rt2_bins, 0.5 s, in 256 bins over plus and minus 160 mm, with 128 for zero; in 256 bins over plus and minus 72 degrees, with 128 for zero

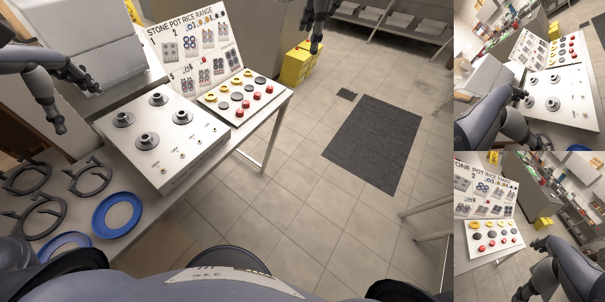R 577 -138 353, 0 0 -100, 100 0 0, 96, tips 15 -12 123, 21 106 124, 4 106 125, -13 107 122, -28 104 102. L 367 317 296, 0 0 -100, -100 0 0, 96, tips 15 12 123, 21 -106 124, 4 -106 125, -13 -107 122, -28 -104 102. Base. Camera 123 5 526, 58 5 -82, 9 -100 0

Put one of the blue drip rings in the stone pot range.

0 128 130 128 128 128 128 0 128 128 128 128 128 128 128 128 128 128 128 128 128 128 128 127 129 128 128 128 128 0 128 128 128 128 128 128 128 128 128 128 128 128 128 128 128 138 128 133
